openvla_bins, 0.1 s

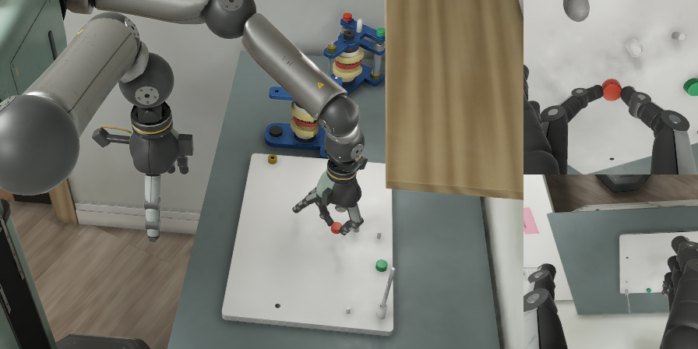R -161 36 1177, 0 72 70, 9 -69 71, 126, tips 0 -75 145, 23 74 147, 0 74 147, -23 74 147. L 160 105 1559, 0 72 69, 76 45 -47, 18, tips 0 20 145, 23 -91 138, 0 -15 146, -23 -91 138. Base. Camera 1223, 0 -72 -70

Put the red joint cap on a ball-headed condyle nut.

128 128 128 128 128 128 255 128 128 128 128 128 128 128 128 128 128 128 128 128 111 125 128 127 125 6 128 128 128 128 130 129 128 128 128 128 130 129 128 128 128
